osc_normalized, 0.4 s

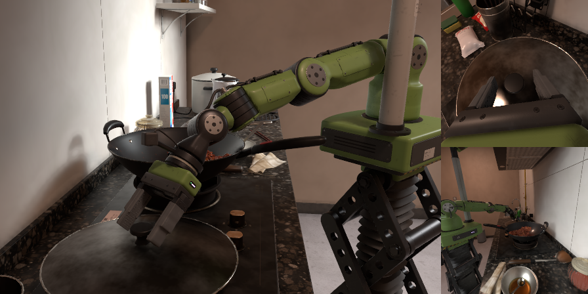R 64 730 112, -9 72 -68, 99 12 0, 76. Camera -541 1058 450, 74 -62 -27, -64 -77 1

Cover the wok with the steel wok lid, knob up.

[0.002, -0.003, -0.002, 0.000, 0.000, 0.000, 0.49]
